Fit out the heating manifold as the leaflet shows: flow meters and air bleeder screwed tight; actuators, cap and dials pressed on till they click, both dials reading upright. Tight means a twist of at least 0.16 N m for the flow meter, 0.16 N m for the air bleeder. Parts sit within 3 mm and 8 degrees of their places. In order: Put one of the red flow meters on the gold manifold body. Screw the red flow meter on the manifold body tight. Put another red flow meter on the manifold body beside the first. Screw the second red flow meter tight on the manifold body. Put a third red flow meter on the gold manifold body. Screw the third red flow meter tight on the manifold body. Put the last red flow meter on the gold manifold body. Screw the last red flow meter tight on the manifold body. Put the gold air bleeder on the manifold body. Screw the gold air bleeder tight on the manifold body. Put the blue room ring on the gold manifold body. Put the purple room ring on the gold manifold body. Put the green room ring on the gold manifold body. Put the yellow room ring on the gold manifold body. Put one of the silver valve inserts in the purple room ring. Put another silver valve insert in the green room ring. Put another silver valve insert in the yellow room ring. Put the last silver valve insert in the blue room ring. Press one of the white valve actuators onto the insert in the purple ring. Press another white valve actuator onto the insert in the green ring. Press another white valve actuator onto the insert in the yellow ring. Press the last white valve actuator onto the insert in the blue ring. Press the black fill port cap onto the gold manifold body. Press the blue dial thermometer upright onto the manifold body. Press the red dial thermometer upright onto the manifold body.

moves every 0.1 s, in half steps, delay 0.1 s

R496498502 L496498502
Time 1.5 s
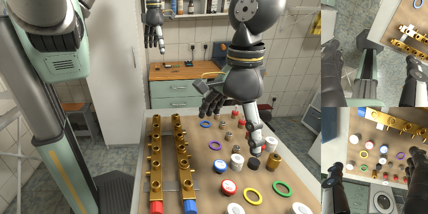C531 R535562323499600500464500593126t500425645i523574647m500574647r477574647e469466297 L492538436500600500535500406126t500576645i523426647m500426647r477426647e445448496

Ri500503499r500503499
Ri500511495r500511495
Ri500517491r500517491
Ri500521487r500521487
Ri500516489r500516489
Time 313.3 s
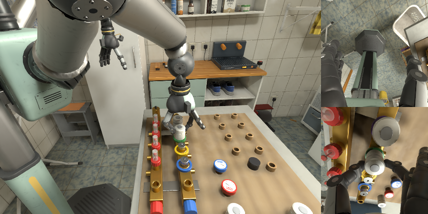C531 R511595364500600500593500536033t500474644i523589640m500525646r477583644e477491305 L436562459500600500582500443126t500576645i523426647m500426647r477426647e364472481

hold
R496498501
hold
hold
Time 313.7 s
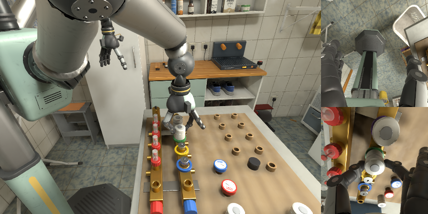C531 R511595364500600500593500536033t500474644i523589640m500525646r477583644e477491305 L436562459500600500582500443126t500576645i523426647m500426647r477426647e364472481

R498504498
R498512498
R498518498
R498522498
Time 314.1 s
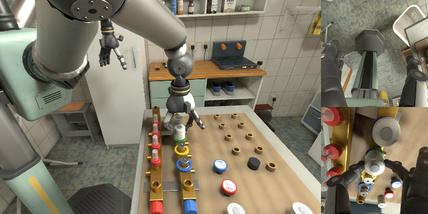C531 R511595364500600500593500536033t500474644i523589640m500525646r477583644e477491305 L436562459500600500582500443126t500576645i523426647m500426647r477426647e364472481

R498524498t500520493m500468487
R498524500t500522492m500466486
Rt500524491m500464484
R498520498t500526490m500461482
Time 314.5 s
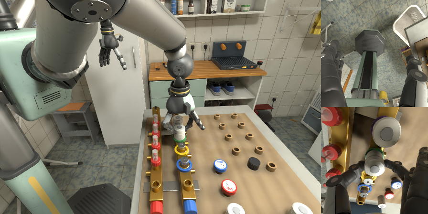C531 R511596364501600500594499535032t500474644i523589640m500524645r477583644e478492306 L436562459500600500582500443126t500576645i523426647m500426647r477426647e365472481

R498512498t500527490m500460481
R498502498
R498496498
R498492498t500528489m500460480
R496492499
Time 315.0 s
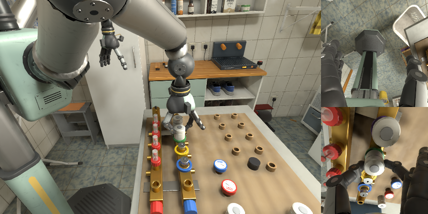C531 R511595364500600500593500536032t500474644i523589640m500524645r477583644e477491305 L436562459500600500582500443126t500576645i523426647m500426647r477426647e365472481

hold
Rt500527489m500461481
hold
R496496499t500526490m500462482
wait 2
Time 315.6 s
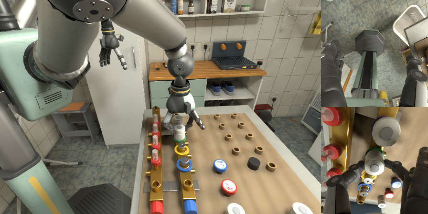C531 R511595364500600500593500535032t500474644i523589640m500524646r477583644e477491305 L436562459500600500582500443126t500576645i523426647m500426647r477426647e364472481

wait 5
Rt500525491m500463483r500505497
Rt500512496m500481494r500503498
R498494498t500499500m500499500r500499500
Rm500501500r500499501
hold
Rt500500499
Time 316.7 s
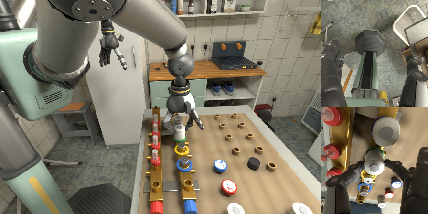C531 R511595364500600500593500536037t500472644i523589640m500527646r477580646e477491305 L436562459500600500582500443126t500576645i523426647m500426647r477426647e364472481

R498496500t500499500i500502499m500501500r500506497
Rt500494500i500504497m500505500r500508495
Rt500493501i500506495m500506500r500509495
Ri500508494r500511492
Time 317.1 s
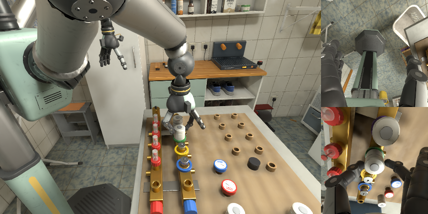C531 R511594364500600500593500536040t500470644i523590639m500528646r477584643e477491305 L436562459500600500582500443126t500576645i523426647m500426647r477426647e364472481

Rt500497500
Rt500499500r500511491
Ri500504496r500511491
R496496499i500504496
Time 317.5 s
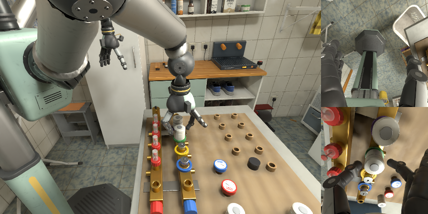C531 R511594364500600500593500536050t500465645i523597634m500533646r477592638e477491305 L436562459500600500582500443126t500576645i523426647m500426647r477426647e364472481

R496492499
R498484498i500506495r500505495
R498476498r500503498
R511466487500502500500
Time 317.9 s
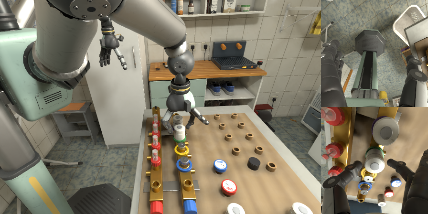C531 R511593364500600500593500536050t500465645i523597634m500533646r477598633e476490305 L436562459500600500582500443126t500576645i523426647m500426647r477426647e364472481

R533458466500506500500r500504496
R553464447500508500500
R570478430500508500500
R577494425500506500500
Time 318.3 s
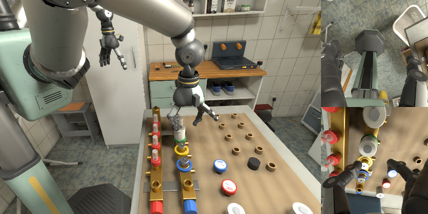C531 R518586357500600500595500532050t500465645i523602630m500533646r477601630e472487304 L436562459500600500582500443126t500576645i523426647m500426647r477426647e364472481

R577502425500506498500
R579506422500508498500
R575508425500508498500
R575512425498506498500
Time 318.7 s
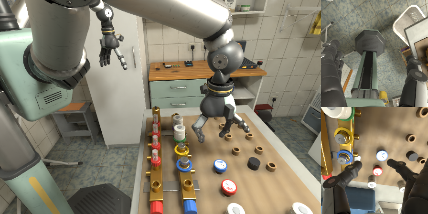C531 R536586341500600501596500527050t500465645i523602630m500533646r477603629e474487306 L436562459500600500582500443126t500576645i523426647m500426647r477426647e364472481

R575516425498506498500
R575518425500506498500
R575518425500508498500e550528532
R574520428500508498500
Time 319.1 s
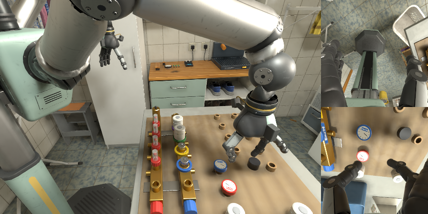C531 R553589324500600501597500522050t500465645i523602630m500533646r477603629e483492310 L436562459500600500582500443126t500576645i523426647m500426647r477426647e364472481

R576524427500506498500
R564524438498506498500
R550520450498506498500
R540518458500504498500
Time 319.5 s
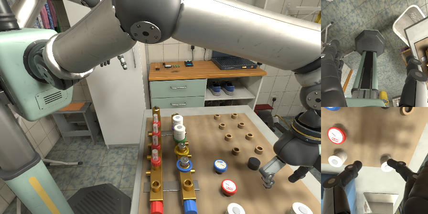C531 R570595309499600500598501517050t500465645i523602630m500533646r477603629e495502319 L436562459500600500582500443126t500576645i523426647m500426647r477426647e364472481

R533518464500504498500
R526522471
R518518479
R506508490
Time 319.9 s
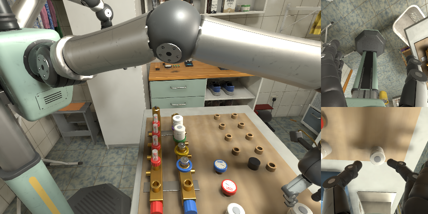C531 R578599301499600500599501515050t500465645i523602630m500533646r477603629e504512326 L436562459500600500582500443126t500576645i523426647m500426647r477426647e364472481

hold
hold
hold
hold
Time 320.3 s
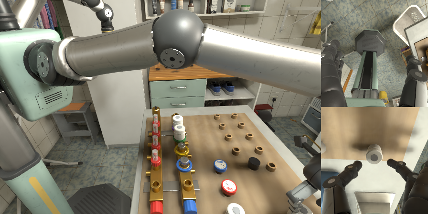C531 R579601300500600500599500514050t500465645i523602630m500533646r477603629e505514327 L436562459500600500582500443126t500576645i523426647m500426647r477426647e364472481

hold
R494498499
hold
hold
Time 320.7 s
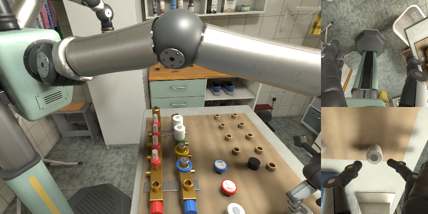C531 R579601300500600500599500515050t500465645i523602630m500533646r477603629e504514327 L436562459500600500582500443126t500576645i523426647m500426647r477426647e364472481

hold
R494514501
R496530501
R496534501
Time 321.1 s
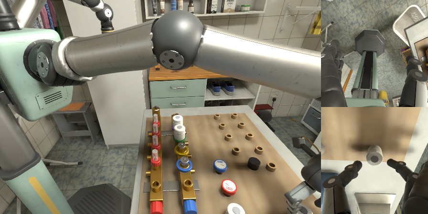C531 R579603300500600500599500515050t500465645i523602630m500533646r477603629e505514327 L436562459500600500582500443126t500576645i523426647m500426647r477426647e364472481

R496528499
R494520501
R494514501
hold
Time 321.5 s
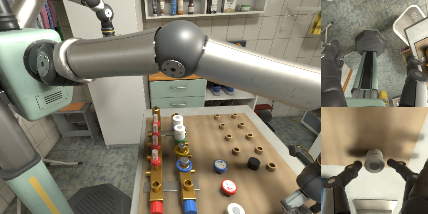C531 R579609300500600500599500514050t500465645i523602630m500533646r477603629e505518326 L436562459500600500582500443126t500576645i523426647m500426647r477426647e364472481

hold
R496496499
hold
hold
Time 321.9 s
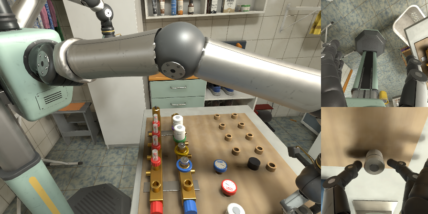C531 R579610300500600500599500515050t500465645i523602630m500533646r477603629e505519326 L436562459500600500582500443126t500576645i523426647m500426647r477426647e364472481

Rt500502500m500499500
Rt500505500m500495500
Rt500508500m500492500
Rt500505500m500495500
Rt500505500m500495500
Rt500501500m500499500
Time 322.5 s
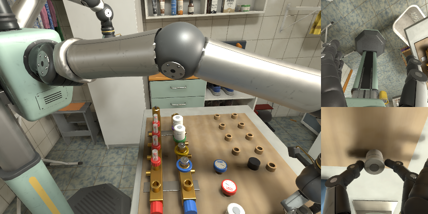C531 R579610300500600500599500515039t500471645i523602630m500527646r477603629e505519326 L436562459500600500582500443126t500576645i523426647m500426647r477426647e364472481

Rt500511497i500499501m500484495r500497503
Rt500521492i500496504m500469487r500495504
Rt500528488i500492506m500460480r500494505
R494492499t500526489i500493506m500462481r500494505
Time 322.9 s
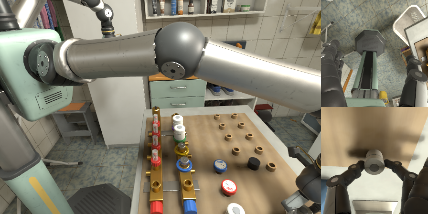C531 R579610300500600500599500515033t500474644i523598633m500524646r477598632e505519326 L436562459500600500582500443126t500576645i523426647m500426647r477426647e364472481

R494488499t500527489i500494505m500461481r500494505
R494480501t500526490i500493505r500493505
R492476502i500494504r500493504
R482474510m500462481r500493504
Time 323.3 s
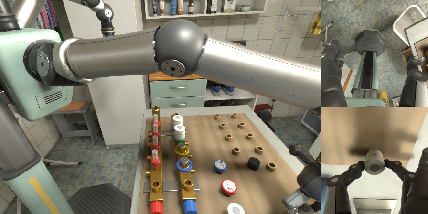C531 R579608300500600500599500515032t500474644i523591639m500524646r477592638e505518326 L436562459500600500582500443126t500576645i523426647m500426647r477426647e364472481

R470472519t500525490i500496502m500462482r500493504
R462470523i500495503r500493504
R456470524i500495503r500493504
R452472532500498500500i500495502r500493503
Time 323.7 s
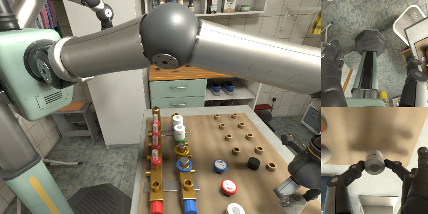C531 R574602304500600500599500514032t500474644i523586642m500524646r477583642e501512321 L436562459500600500582500443126t500576645i523426647m500426647r477426647e364472481

R448474534
R441472538e457458467
R428470545i500496502e452454468
R420468553500498502500
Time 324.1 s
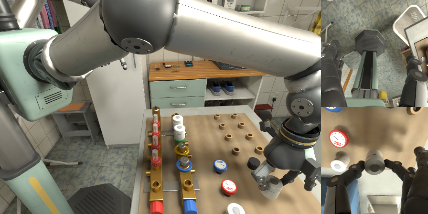C531 R562597312501600499599499515032t500474644i523581643m500524646r477577645e491503312 L436562459500600500582500443126t500576645i523426647m500426647r477426647e364472481

R416468556
R418470556
R418472556
R420474555502498502500
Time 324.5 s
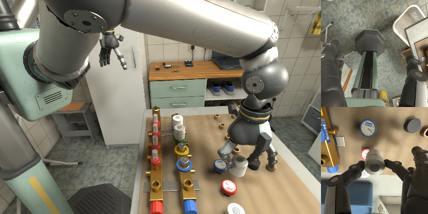C531 R545591324500600499599500516032t500474644i523578645m500524646r477577645e478494304 L436562459500600500582500443126t500576645i523426647m500426647r477426647e364472481

R420476555
R418476556
R416478556500498500500
R420484553
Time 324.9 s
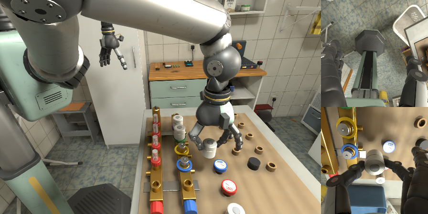C531 R526586338501600499598499518032t500474644i523578645m500524646r477577645e466490298 L436562459500600500582500443126t500576645i523426647m500426647r477426647e364472481

R426490552502498502500
R438496543
R455506529
R473510518
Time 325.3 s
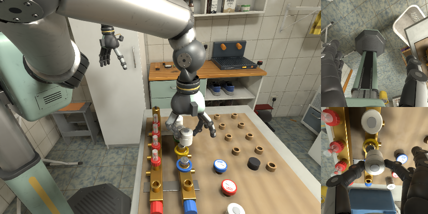C531 R513585347501600500598499518032t500474644i523578645m500524646r477577645e463490296 L436562459500600500582500443126t500576645i523426647m500426647r477426647e364472481

R488506509
hold
hold
hold
hold
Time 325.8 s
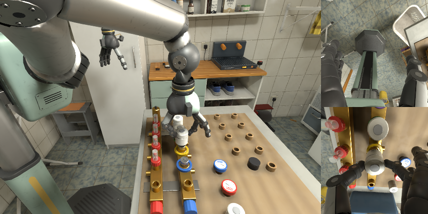C531 R511586348500600500598500518032t500474644i523578645m500524646r477577645e463491296 L436562459500600500582500443126t500576645i523426647m500426647r477426647e364472481

hold
R500498498
hold
hold
hold
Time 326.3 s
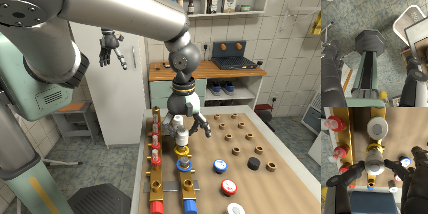C531 R512586348500600500598500518032t500474644i523578645m500524646r477577645e463491296 L436562459500600500582500443126t500576645i523426647m500426647r477426647e364472481

R496498499
R496504499
R498508498
R498510498
R498508498
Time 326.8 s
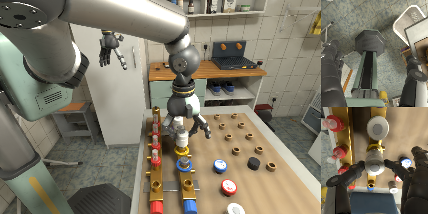C531 R512588348500600500598500518032t500474644i523578645m500524646r477577645e464491296 L436562459500600500582500443126t500576645i523426647m500426647r477426647e364472481

R496508501
R496508501
R498508498
R498508498
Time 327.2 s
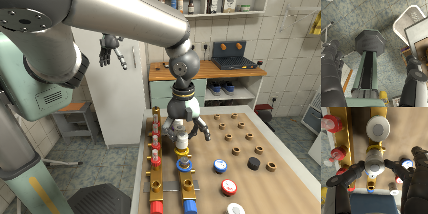C531 R511590348500600500598500518032t500474644i523578645m500524646r477577645e465492296 L436562459500600500582500443126t500576645i523426647m500426647r477426647e364472481

R496506501
R496506501
R498508498
R498508498
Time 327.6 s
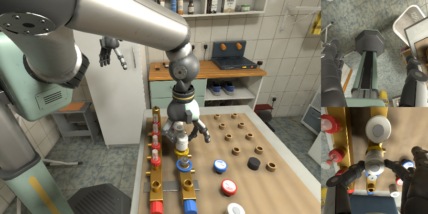C531 R511592348500600500598500518032t500474644i523578645m500524646r477577645e465493296 L436562459500600500582500443126t500576645i523426647m500426647r477426647e364472481

R496508499
R496508499
R496508499
R498504500
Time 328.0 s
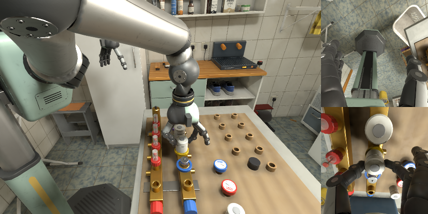C531 R511595348500600500598500518032t500474644i523578645m500524646r477577645e466494296 L436562459500600500582500443126t500576645i523426647m500426647r477426647e364472481

R498498498
R498498498
hold
hold
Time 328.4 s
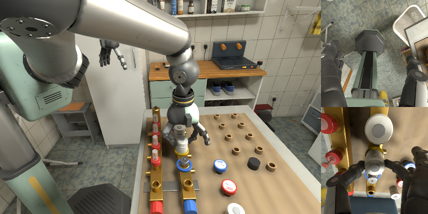C531 R511595348500600500598500518032t500474644i523578645m500524646r477577645e466494296 L436562459500600500582500443126t500576645i523426647m500426647r477426647e364472481

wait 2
R498504500
R498512500
R498518498
R498522498
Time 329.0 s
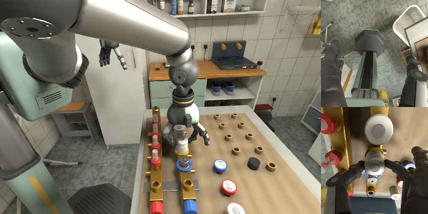C531 R511595348500600500598500518032t500474644i523578645m500525645r477577645e467494296 L436562459500600500582500443126t500576645i523426647m500426647r477426647e364472481

R498526498
R498526498t500526490m500461481
hold
R498522498
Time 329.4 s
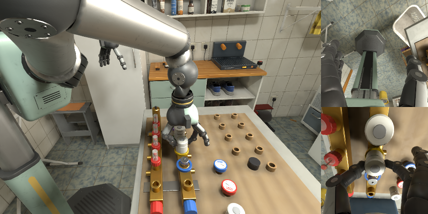C531 R511596348501600501598499518032t500475643i523578645m500525645r477577645e467494296 L435562459500600500582500443126t500576645i523426647m500426647r477426647e365472481

R498512498
R498504498
R498498498
R498494498
R498494498
